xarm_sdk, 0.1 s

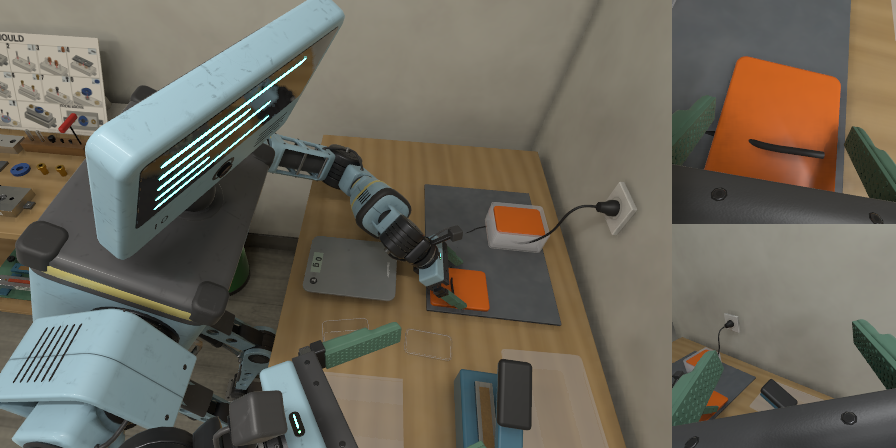R 443 -281 510, 87 48 -7, 48 -84 23, 110. L 611 148 38, 72 -1 -69, -2 -100 0, 110. Base. Camera 384 -406 854, -7 65 -76, 99 11 0
right.set_servo_cartesian([442.6, -281.1, 510.2, 106.8, -75.8, 102.6])
right.set_gripper_position(850)
left.set_servo_cartesian([610.8, 147.5, 38.2, -179.9, -46.1, -0.9])
left.set_gripper_position(848)
base.move(0.0, 0.0, 0.0)

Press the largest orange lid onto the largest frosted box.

right.set_servo_cartesian([442.2, -281.1, 510.4, 106.6, -75.8, 102.8])
left.set_servo_cartesian([615.0, 148.4, 30.1, -179.9, -46.3, -1.0])
left.set_gripper_position(850)
base.move(0.2, 0.0, 0.0)
